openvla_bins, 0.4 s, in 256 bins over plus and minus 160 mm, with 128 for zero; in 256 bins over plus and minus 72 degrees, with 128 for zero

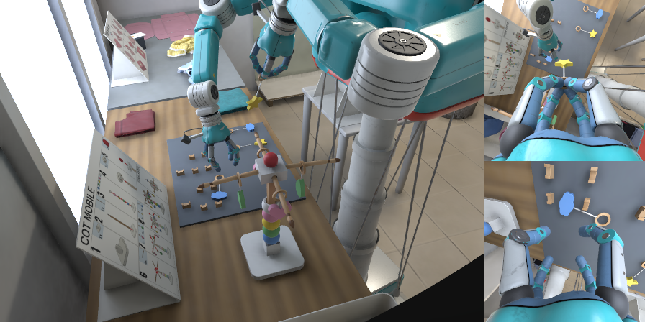R -53 4 1055, 25 89 37, 46 -45 77, 60, tips 0 -37 123, 37 0 123, 0 37 123, -37 0 123. L 55 -211 820, -22 51 83, 20 -81 55, 6, tips 0 10 122, 10 0 121, 0 -9 122, -9 0 122. Base. Camera 771, -6 -78 -62

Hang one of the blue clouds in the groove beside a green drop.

111 168 125 153 128 147 121 128 128 128 128 128 128 128 128 128 128 128 128 131 126 51 121 136 130 0 128 128 128 128 128 128 128 128 128 128 128 128 128 128 128
